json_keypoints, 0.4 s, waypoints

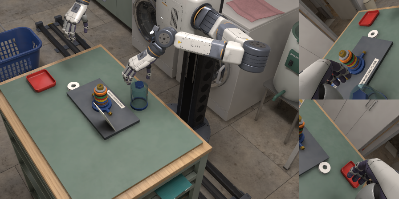R 545 -125 1118, 0 0 -100, 94 34 0, 67, tips 15 6 124, 21 88 125, 4 88 125, -12 89 122, -28 91 109. L 468 222 1077, 0 0 -100, -91 42 0, 67, tips 15 -5 125, 21 -88 126, 4 -87 126, -13 -87 121, -28 -91 108. Base. Camera 1100 1122 2024, -44 -57 -70, -81 59 3
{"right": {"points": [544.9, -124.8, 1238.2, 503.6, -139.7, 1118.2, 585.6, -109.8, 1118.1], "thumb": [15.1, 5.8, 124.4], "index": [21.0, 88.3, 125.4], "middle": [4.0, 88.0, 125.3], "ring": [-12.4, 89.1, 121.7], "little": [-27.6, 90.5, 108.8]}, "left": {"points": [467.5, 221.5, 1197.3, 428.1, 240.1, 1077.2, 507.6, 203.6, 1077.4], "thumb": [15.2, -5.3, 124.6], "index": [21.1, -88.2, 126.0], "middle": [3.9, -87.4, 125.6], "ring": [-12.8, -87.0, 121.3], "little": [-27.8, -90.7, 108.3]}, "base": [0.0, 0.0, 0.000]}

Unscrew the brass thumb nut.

{"right": {"points": [545.5, -124.8, 1237.8, 503.9, -139.8, 1117.9, 586.4, -109.7, 1117.7], "thumb": [15.1, 5.1, 124.8], "index": [21.0, 88.8, 125.6], "middle": [4.1, 88.2, 125.3], "ring": [-12.5, 89.0, 121.7], "little": [-27.2, 90.9, 108.8]}, "left": {"points": [514.0, 199.3, 1213.8, 498.5, 227.2, 1094.0, 529.2, 173.4, 1093.6], "thumb": [15.2, -19.0, 124.6], "index": [21.1, -74.2, 126.0], "middle": [3.9, -76.5, 125.6], "ring": [-12.8, -75.9, 121.4], "little": [-27.9, -76.7, 109.3]}, "base": [0.0, 0.1, 0.000]}
